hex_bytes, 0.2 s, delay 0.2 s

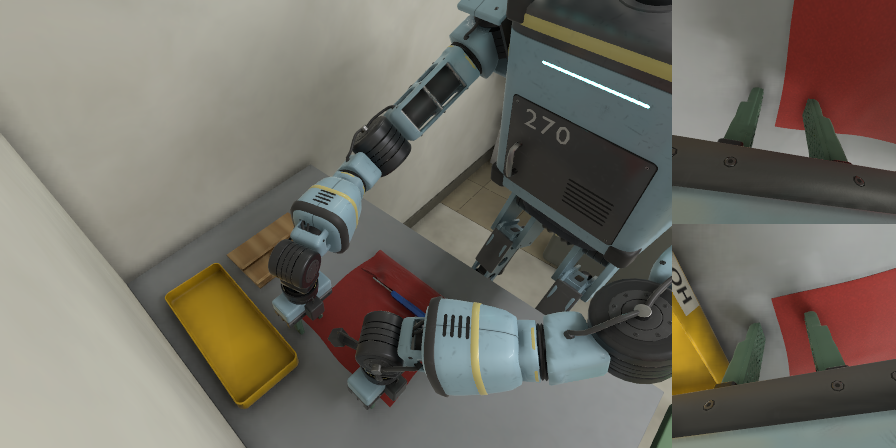R -103 757 405, 0 100 1, 73 -1 69, 40. L 35 758 255, 0 100 0, 73 0 68, 40. Base. Camera 772, -4 74 67, 100 6 0

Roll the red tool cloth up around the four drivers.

800800800800800800A24800800800800800800A23800800800
